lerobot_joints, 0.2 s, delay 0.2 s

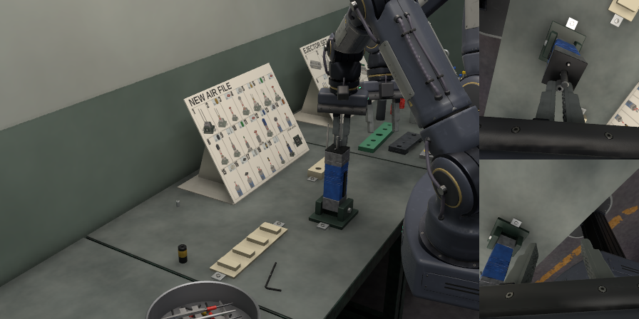R joints 27 10 1 120 -8 58 40, 289 -303 181, -17 30 -94, -86 -50 0, 55. L joints -43 50 10 88 -23 61 -17, 361 -139 199, 0 0 -100, 99 13 0, 8. Torso joints 541. Base. Camera 77 1126 721, 36 -84 -41, -92 -39 -2
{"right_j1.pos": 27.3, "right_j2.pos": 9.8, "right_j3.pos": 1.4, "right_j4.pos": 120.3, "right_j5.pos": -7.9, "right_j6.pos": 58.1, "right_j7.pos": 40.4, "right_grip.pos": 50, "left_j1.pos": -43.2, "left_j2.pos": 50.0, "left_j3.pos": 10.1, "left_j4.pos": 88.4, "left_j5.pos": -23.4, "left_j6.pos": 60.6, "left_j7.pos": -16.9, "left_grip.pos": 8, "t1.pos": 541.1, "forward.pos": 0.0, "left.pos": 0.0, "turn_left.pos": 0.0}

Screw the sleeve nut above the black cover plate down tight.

{"right_j1.pos": 27.3, "right_j2.pos": 9.9, "right_j3.pos": 1.4, "right_j4.pos": 120.3, "right_j5.pos": -7.9, "right_j6.pos": 58.0, "right_j7.pos": 40.4, "right_grip.pos": 50, "left_j1.pos": -35.3, "left_j2.pos": 51.2, "left_j3.pos": 22.8, "left_j4.pos": 89.7, "left_j5.pos": -33.8, "left_j6.pos": 63.6, "left_j7.pos": -63.4, "left_grip.pos": 0, "t1.pos": 541.2, "forward.pos": 0.0, "left.pos": 0.0, "turn_left.pos": 0.0}
